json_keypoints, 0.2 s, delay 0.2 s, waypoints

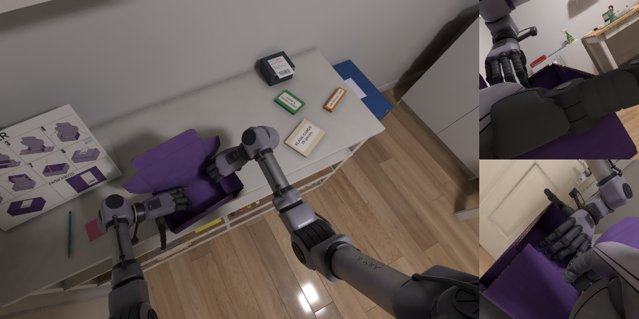R 512 -104 875, 17 20 -96, -9 98 19, 43, tips 15 15 124, 23 75 125, 5 71 124, -14 85 122, -34 76 109. L 464 88 824, -9 -37 -92, -4 93 -37, 70, tips 120 3 40, 24 -81 126, 5 -83 123, -14 -81 121, -42 -113 95. Base. Camera 215 -26 1660, 38 -18 -91, -42 -91 0
{"right": {"points": [490.8, -128.4, 990.2, 514.5, -134.6, 868.5, 509.1, -73.1, 880.6], "thumb": [14.5, 15.4, 124.0], "index": [23.1, 75.3, 124.7], "middle": [5.0, 71.3, 123.8], "ring": [-14.2, 85.5, 121.9], "little": [-34.1, 76.0, 109.0]}, "left": {"points": [474.9, 133.0, 935.1, 462.2, 129.9, 807.6, 466.0, 46.3, 841.1], "thumb": [119.9, 3.5, 40.0], "index": [23.5, -80.7, 125.5], "middle": [5.0, -82.5, 122.6], "ring": [-13.9, -81.4, 121.1], "little": [-42.3, -113.5, 94.9]}, "base": [0.0, 0.0, 0.000]}

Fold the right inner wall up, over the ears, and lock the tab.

{"right": {"points": [495.0, -124.7, 989.4, 512.5, -127.4, 868.3, 508.5, -80.0, 876.3], "thumb": [17.9, 52.0, 114.1], "index": [21.1, 56.7, 121.1], "middle": [5.0, 66.1, 122.7], "ring": [-14.0, 79.9, 121.3], "little": [-33.7, 73.0, 109.3]}, "left": {"points": [474.8, 132.1, 933.0, 461.0, 130.1, 805.7, 465.1, 46.6, 838.2], "thumb": [120.1, 3.6, 40.2], "index": [23.9, -79.6, 125.6], "middle": [5.0, -82.0, 123.0], "ring": [-14.2, -80.3, 122.0], "little": [-42.1, -114.6, 93.6]}, "base": [0.6, -0.1, -0.001]}
